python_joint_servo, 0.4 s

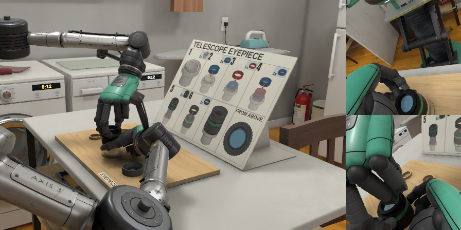R joints 60 35 -65 94 -71 37 -161, 488 79 41, -45 78 -44, 87 50 0, 24, tips 16 21 124, 15 76 125, 7 45 63, -10 43 56, -22 42 51. L joints 104 24 -96 68 131 -100 -105, 489 79 81, -1 2 -100, 88 48 0, 41, tips 17 -18 124, 24 -74 126, 5 -72 125, -10 -43 55, -22 -42 50. Torso joints 224. Camera 44 -739 398, 59 76 -29, 80 -60 3
right.servo_j([1.055, 0.615, -1.128, 1.635, -1.234, 0.645, -2.804])
right.gripper.move(0.024)
right.move_thumb(0.016, 0.021, 0.124)
right.move_index(0.015, 0.076, 0.125)
right.move_middle(0.007, 0.045, 0.063)
right.move_ring(-0.010, 0.043, 0.056)
right.move_little(-0.022, 0.042, 0.051)
left.servo_j([1.813, 0.427, -1.677, 1.186, 2.286, -1.750, -1.836])
left.gripper.move(0.041)
left.move_thumb(0.017, -0.018, 0.124)
left.move_index(0.024, -0.074, 0.126)
left.move_middle(0.005, -0.072, 0.125)
left.move_ring(-0.010, -0.043, 0.055)
left.move_little(-0.022, -0.042, 0.050)
torso.move(0.224)

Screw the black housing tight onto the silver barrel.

right.servo_j([1.054, 0.618, -1.124, 1.634, -1.231, 0.646, -2.807])
right.gripper.move(0.009)
right.move_thumb(0.016, 0.049, 0.116)
right.move_index(0.018, 0.049, 0.118)
right.move_little(-0.021, 0.042, 0.051)
left.servo_j([1.807, 0.468, -1.664, 1.228, 2.288, -1.693, -1.745])
left.gripper.move(0.026)
left.move_thumb(0.012, -0.046, 0.116)
left.move_index(0.022, -0.059, 0.122)
left.move_middle(0.006, -0.062, 0.121)
left.move_ring(-0.011, -0.042, 0.056)
